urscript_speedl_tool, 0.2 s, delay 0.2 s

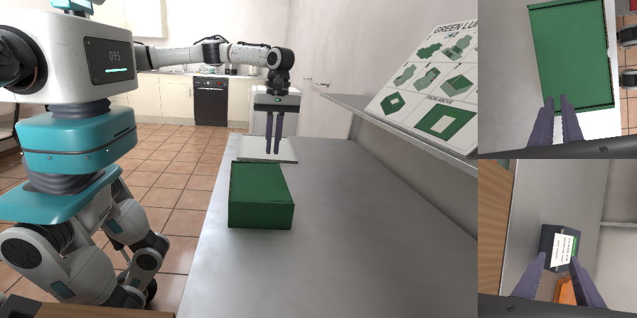R -68 283 105, 81 58 12, 59 -81 -3, 44. L 115 254 684, 0 100 -9, -100 0 1, 12. Camera 398, 2 39 92, 100 -5 0

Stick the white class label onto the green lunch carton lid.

speedl(in_tool([-0.002, 0.002, 0.085, 0.00, 0.00, 0.00]), a=5) # right
rq_move(168) # right
speedl(in_tool([0.000, 0.000, 0.000, 0.00, 0.00, 0.00]), a=5) # left
rq_move(231) # left
